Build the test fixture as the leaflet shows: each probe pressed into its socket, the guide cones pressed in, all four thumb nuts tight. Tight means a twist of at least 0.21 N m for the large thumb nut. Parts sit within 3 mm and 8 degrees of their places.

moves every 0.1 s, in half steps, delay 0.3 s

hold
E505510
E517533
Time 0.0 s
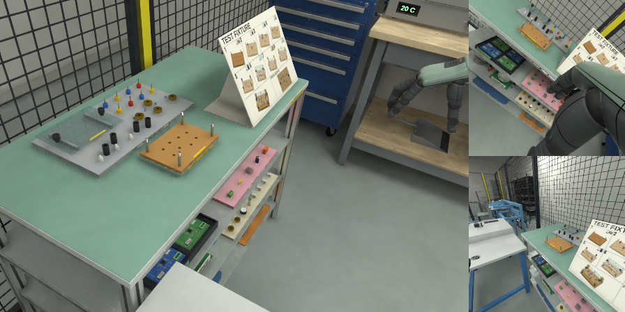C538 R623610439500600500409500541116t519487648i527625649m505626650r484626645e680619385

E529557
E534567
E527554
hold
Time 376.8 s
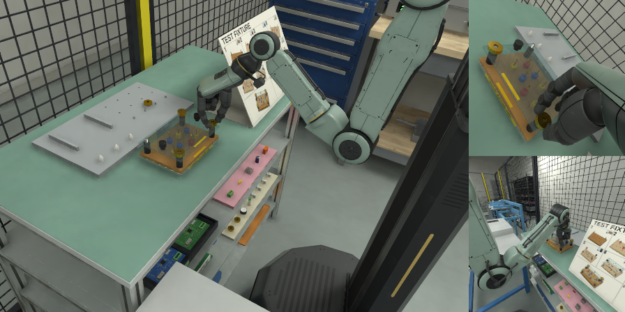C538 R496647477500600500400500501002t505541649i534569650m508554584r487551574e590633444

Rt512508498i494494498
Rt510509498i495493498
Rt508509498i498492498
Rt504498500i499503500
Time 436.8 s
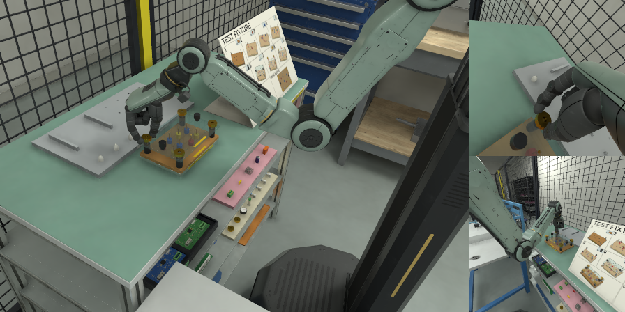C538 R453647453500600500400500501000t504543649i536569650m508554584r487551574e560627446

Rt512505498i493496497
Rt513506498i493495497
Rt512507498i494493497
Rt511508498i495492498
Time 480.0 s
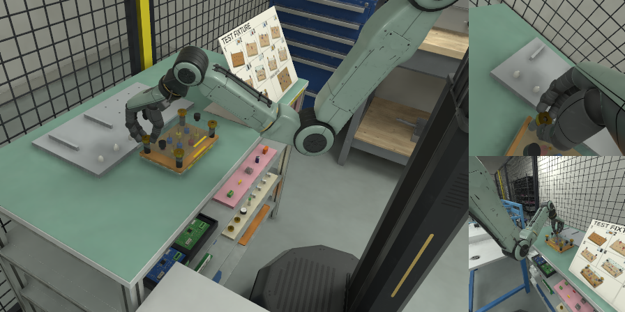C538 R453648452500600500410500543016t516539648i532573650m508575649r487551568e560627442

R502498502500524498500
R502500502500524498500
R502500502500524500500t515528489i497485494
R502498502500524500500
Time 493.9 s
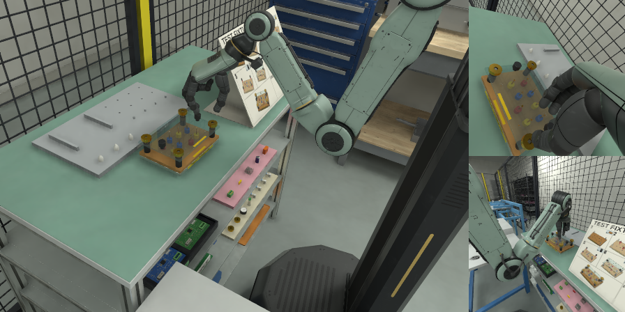C538 R493634475499600501401499490038t519527649i531584650m508585649r487548580e580632450

hold
hold
R502516502500500498500
R505532503
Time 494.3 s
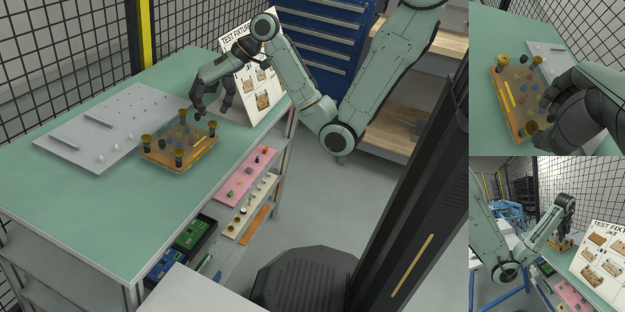C538 R496637477500600501401500484038t519527649i531584650m508585649r487548580e582632450

R505540503
R502538502
R500532500500500500500
R500524500
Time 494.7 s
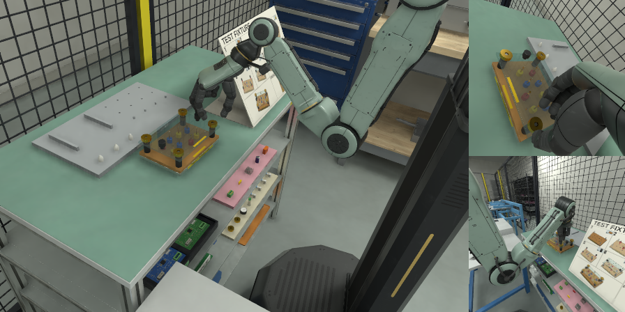C538 R497641477501600500401501484038t519527649i531584650m508585649r487548580e584633449

R500512500
hold
hold
Rt500502500i500499500m500499500
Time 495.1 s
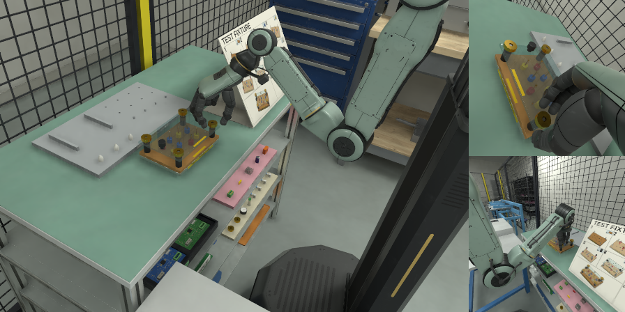C538 R497648477501600500401501484038t519527649i531584650m508585649r487548580e587633446

Rt500505500i500496500m500496500
Rt500505500
Rt500504500i500496500m500496500
Rt500504500i500496500m500496500
Ri500496500m500496500
Rt500504500i500496500m500496500
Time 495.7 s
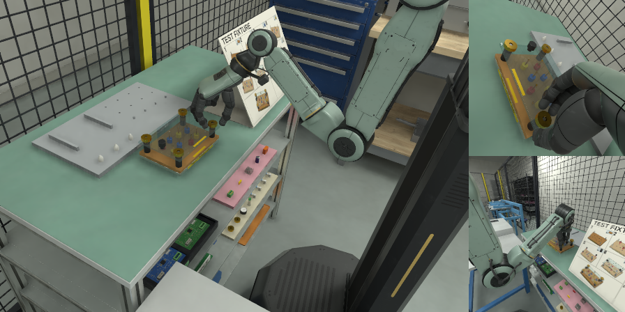C538 R497648477501600500401501484031t519531649i531581650m508582649r487548580e588633446

Rt500504500i500496500m500496500
Rt500499500i500501500m500496500
Rt500505498i499498499m500498499
Rt502517495i498492498m500494497r500500497
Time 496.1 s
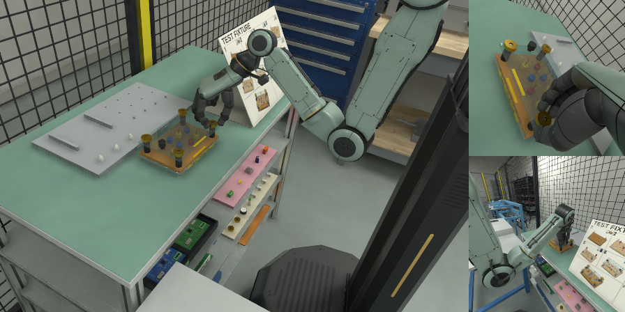C538 R497648477501600500401501484022t519536649i531576650m508576650r487548580e588633446

Rt502522493i498490497m500492496r500500496
Rt502520494
Ri499490497m499491497r500500496
hold
Rr500500497
Rr500501497
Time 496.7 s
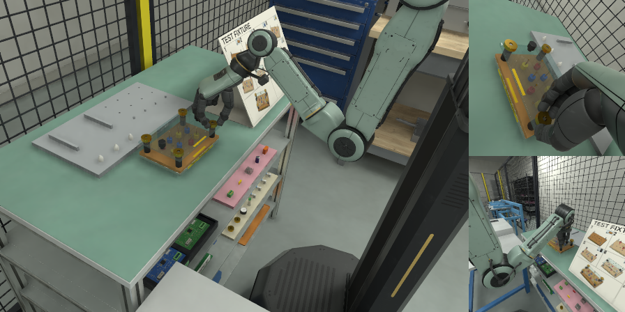C538 R497648477501600500401501484019t519538648i530576650m508575649r487548576e588633446

R500500500
R500500500500508500500r500501497
R500500500500518500500
R500500500500522500500r500501498
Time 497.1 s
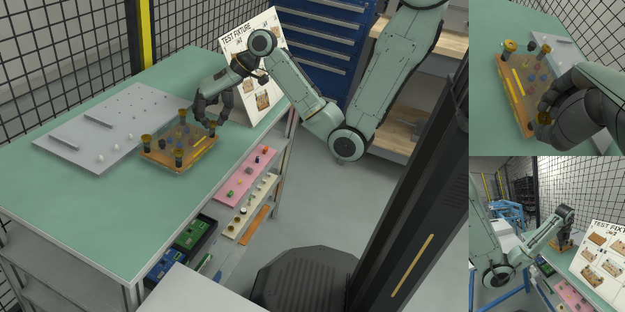C538 R497648477501600500401501484019t519538648i531575649m508575649r487549572e588633446

R500500500500522500500
R500500500500522500500t505523493i498490497m500490496r500502498
R500500500500522500500t506526491i498489496m500488494
R500500502500522500500t507528490i498488496m499486494
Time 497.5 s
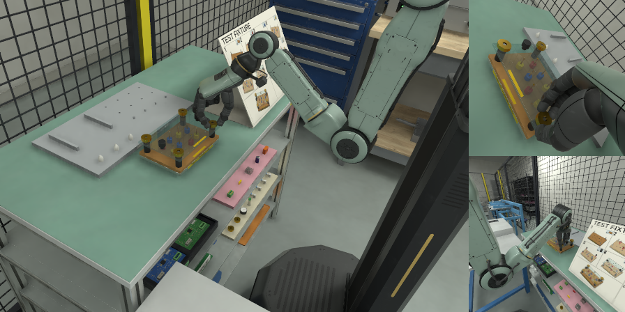C538 R497648477501600500400501495019t518538648i531575649m508575649r487550569e590633445

R500500502500522500500
R501500504500524500500t508528490
R501500506500524500500t506527490i498490497
R501500506500524498500
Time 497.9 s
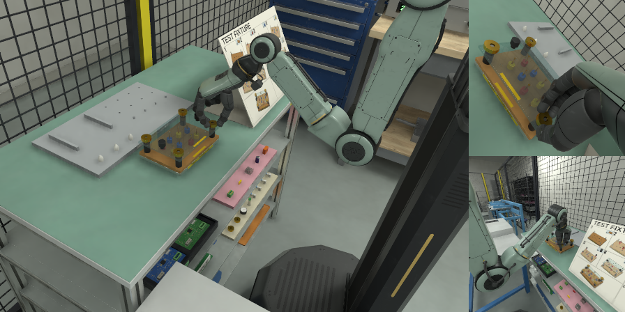C538 R497648477501600500401501511018t516538648i531573649m509577650r487552567e592633443

R499502506500526498500
R499502508500526498500
R501502508498526498500
R501504508498528498500t509526490i499492497m497483492
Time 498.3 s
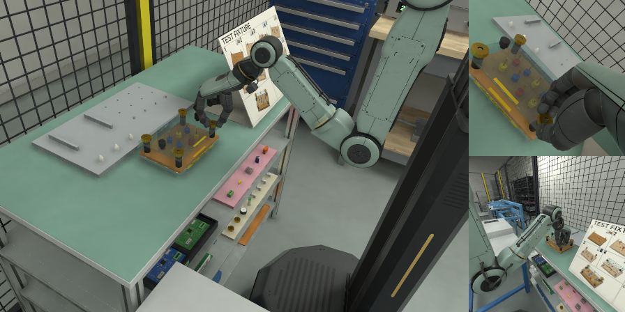C538 R497647476500600500403500526017t517540648i530572649m509578651r487552567e594634441

R501504508497528496500
R501504506497526496500
R499502504500524498500t509525491m500482492
R499502504500524498500
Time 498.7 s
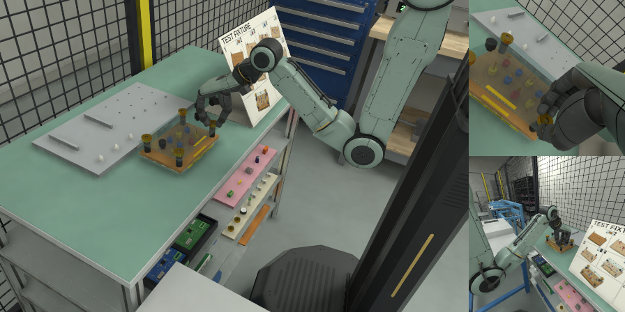C538 R497647476499600500409499542016t516540648i530571649m509578651r487552567e596634441

R501502504500524498500
R501502504500524498500t511526491m499482492
R501502504500526500500
R501502504500524500500
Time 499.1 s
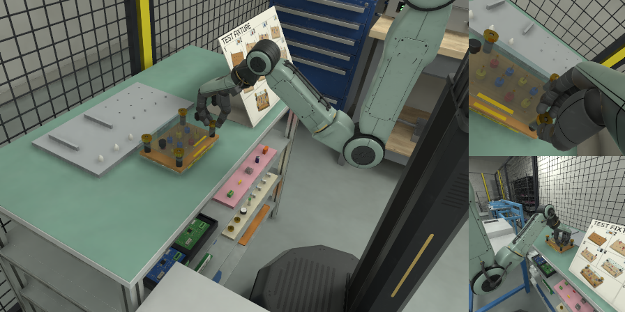C538 R497647476500600499418500557015t516540647i532571649m508577650r487552567e595634441

R501502504500524498500
R501504504500524498500t513526490i497492497
R503504504500524500500
R503502504500524500500
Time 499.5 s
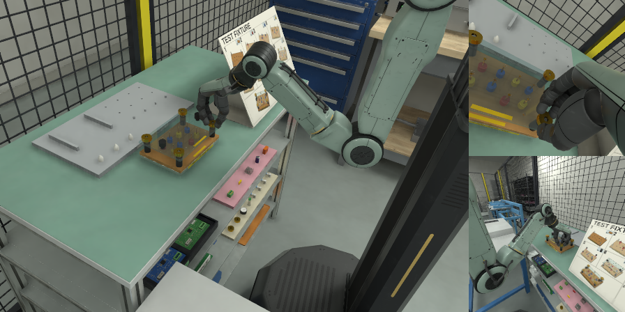C538 R497647476500600499429500570015t516540647i532571649m507577650r487552567e594634441

R503504506500526498500
R503504506500526498500
R505504505500524498500i497491497m500479490
Rt501523492
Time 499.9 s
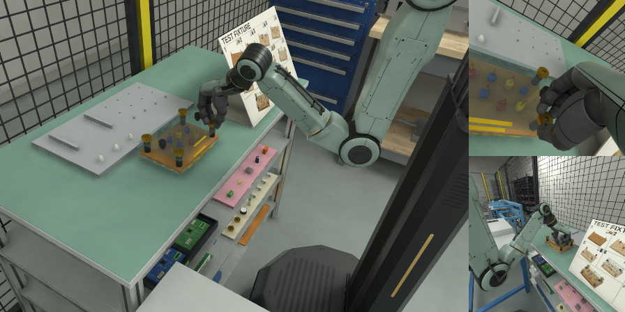C538 R496647476499600499441500581015t515540647i532571649m507577650r487552567e591633441

R507504505502506498500
Rt501523491i499494498
R509504504
R502500502500500500500t500523491
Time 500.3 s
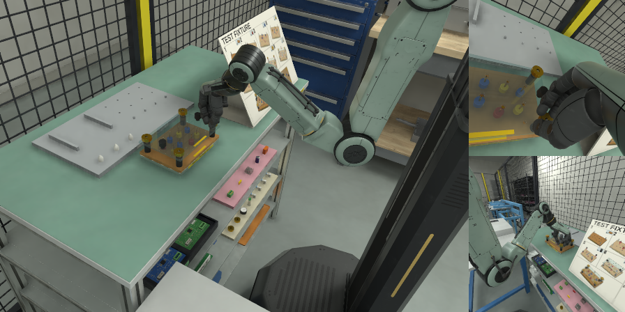C538 R496647476499600499452500588011t525543647i530568648m506577650r487552567e588633442

hold
R502500502
Rt499523491i498495498m500478490
R500500500500500500500
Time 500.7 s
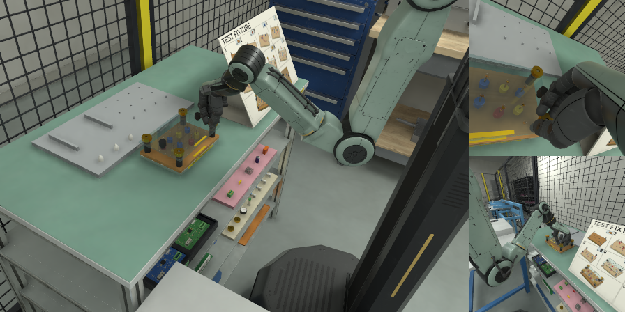C538 R495647476499600499452500588011t524543647i531568648m506577650r487552567e588633442

hold
hold
Rt499522491i499496498m501478489
R500500500500500500500
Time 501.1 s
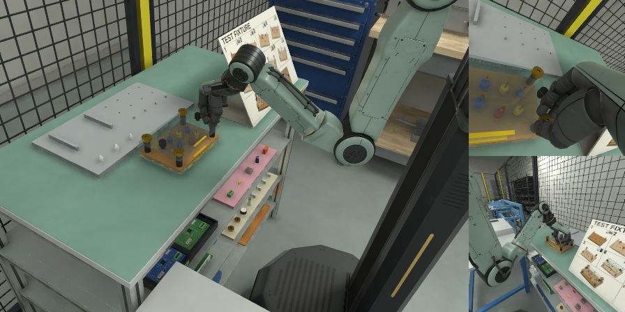C538 R495647476499600499452500588011t523543647i530568648m506578650r487552567e588633442

Rt498522492i499496499m501477489
hold
hold
Rt497523491
Rt498513496i500498500m499487495
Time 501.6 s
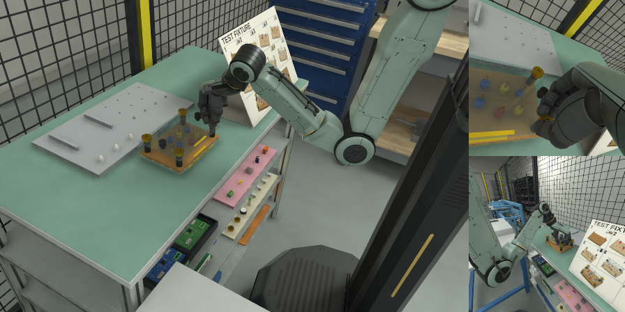C538 R495647476499600499452500587011t523543647i530568648m508578650r487552567e588633442

Rt500501500i500500499m500499500
Rt500499500i500501500m500501500
hold
Rt500500499i500501500m500500499
Rt500499500i500502500
Rt500496500i500506500m500503499
Rt499488500i500514501m500507499r500498505
Rt498488501i500517502m500509500r500497508
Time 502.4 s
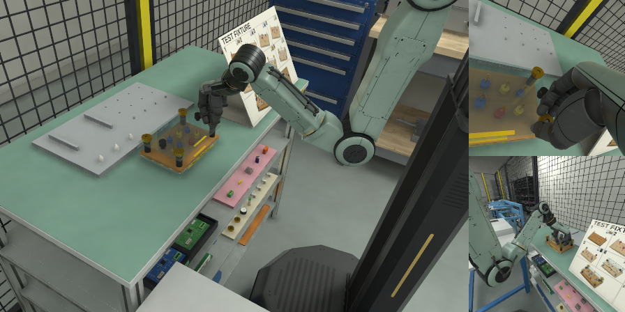C538 R495647476499600499452500588015t523540648i530569648m508580650r487552567e588633442

Rt498492500i500511501m500504500r500498509
Rt498497501i501503501m500499501r500499507
Rm500496500
Rr500500502
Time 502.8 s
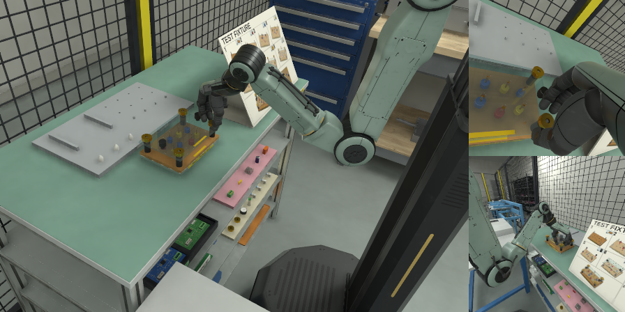C538 R495647476499600499452500588038t521529648i530584649m508588650r487549573e588633442

Rr500500501
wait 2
R503484504500500498500r500500501
R503468508501496496500
R494466511502486498500
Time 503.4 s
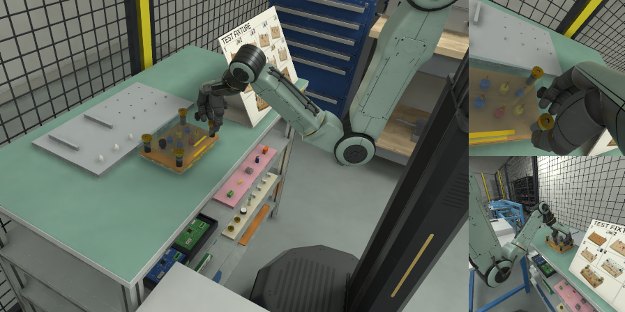C538 R495647476499600499452500588038t520528649i531584650m508585650r487549579e588633442

R484472513500474500500
R480478514500468500500
R478486514500466500500
R476492514500466500500
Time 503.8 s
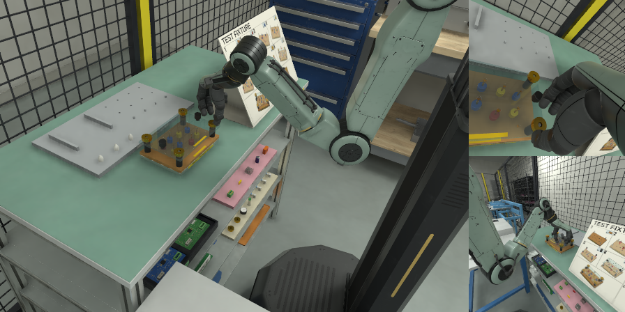C538 R495642477500600500448500585038t520528649i531584650m508585650r487549580e585633442

R476494514500466500500
R478494512500466500500
R478494512500466502500
R478494514500466502500
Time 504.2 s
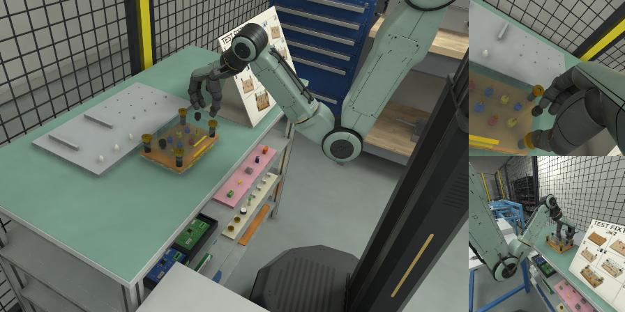C538 R490638481501600500427501569038t520528649i531584650m508585650r487549580e581632445

R478494514500466500500
R476494514500466500500
R476494514498466500500
R478494512498468502500
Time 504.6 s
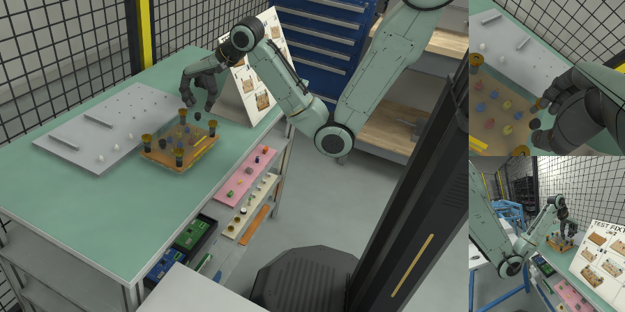C538 R485637483501600500412501547038t520528649i531584650m508585650r487549580e577632448

R478494512500468502500
R478494514500466500500
R478494514500466500500
R480498512500470500500
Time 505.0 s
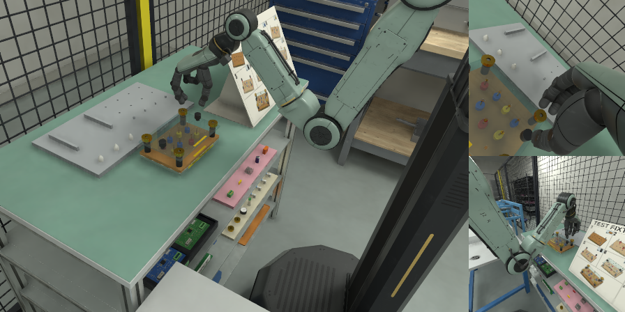C538 R480636486501600500402501522038t520528649i531584650m508585650r487549580e571630453

R481502509500474500500
R489510506498482500500
R495514505498490500500
R498510502
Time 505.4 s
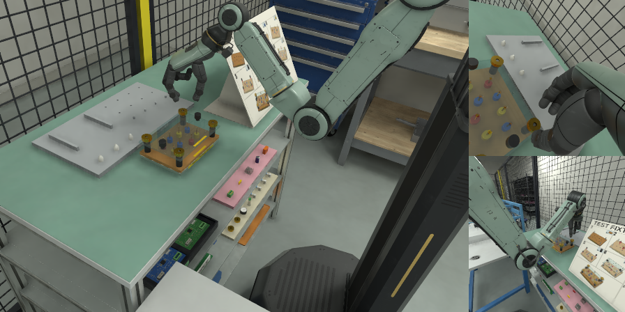C538 R475635489501600500400501496038t520528649i531584650m508585650r487549580e565627459

hold
hold
hold
R500516500502500502500
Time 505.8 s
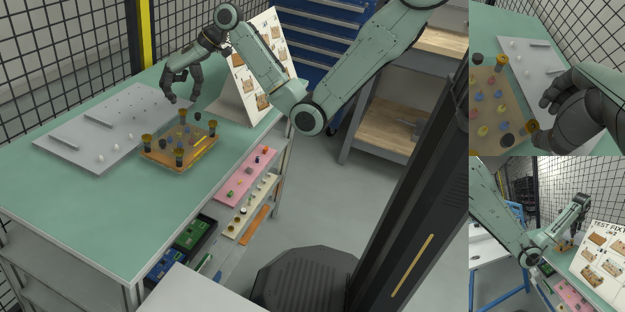C538 R473637490501600499401501487038t520528649i531584650m508585650r487549580e563626461

R500530502
R502538502
R500536502
R500530500
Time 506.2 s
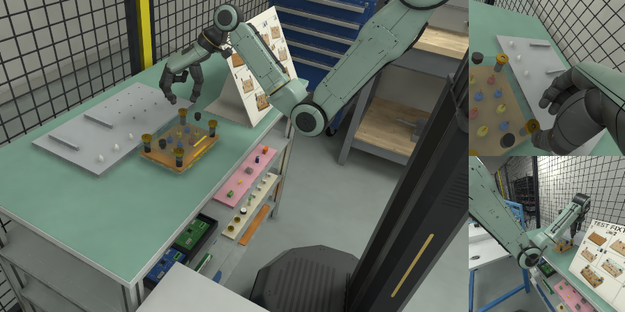C538 R473638490500600500401500487038t520528649i531584650m508585650r487549580e564626461

R500522500
R500512500
hold
hold
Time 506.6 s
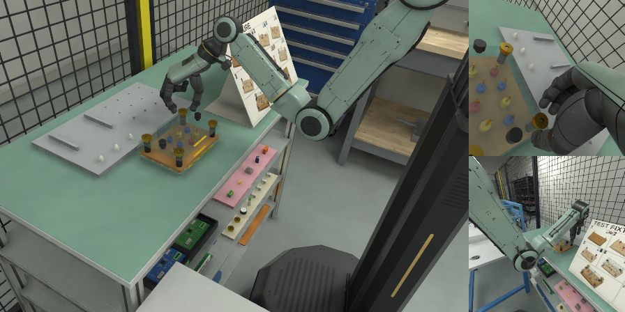C538 R473646491500600500401500487038t520528649i531584650m508585650r487549580e567628459

Rt500503500i500498500m500498500
Rt500506500i500494500m500495500
Rt500506500
Rt500506500i500494500m500495500
Rt500505500i500494500m500495500
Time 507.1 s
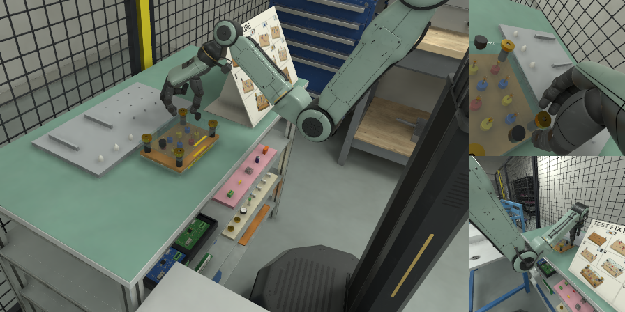C538 R473648491500600500401500487037t520528649i531584650m508584650r487549580e568628458

Rt500505500i500494500m500495500
Rt500505500i500499500m500495500
Rt500502499i499497499m500499500
Rt501512496i498492498m500495498r500500498
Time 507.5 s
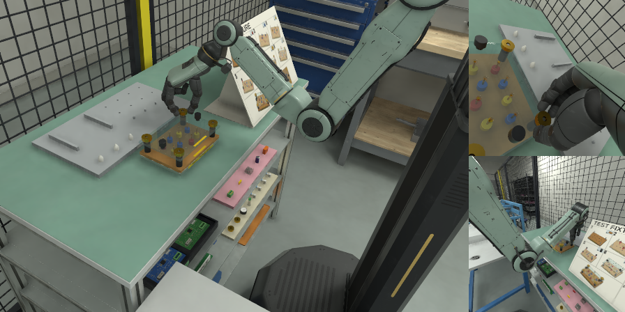C538 R473648491500600500401500487023t520536649i531577650m508578650r487549580e568628458

Rt502521493i498487496m500491496r500500496
Rt502522493m500490496
Rt502522493i498488496r500500496
Rr500500497
Rr500500497
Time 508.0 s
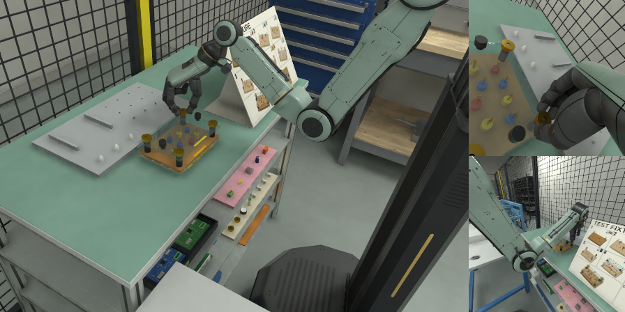C538 R473648491500600500401500487018t520538649i531574650m508575650r487549577e568628458

Rr500500497
R500498500500502500500
R500498500500510502500m499491496r500501497
R500498500500518502500
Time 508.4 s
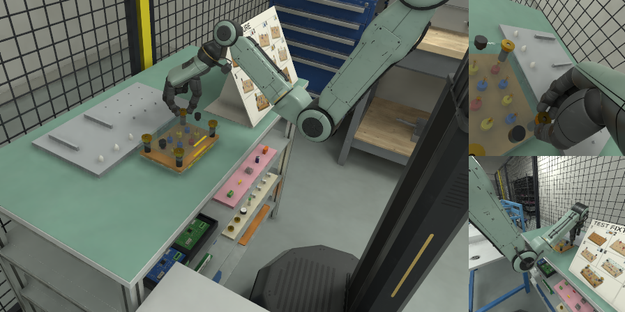C538 R473648491500600500401500487017t520538649i531574650m508574650r487549573e568628458

R500498500500520500500r500501497
R500498500500522500500
R500498500500522500500t503521493r500501498
R500498500500522500500
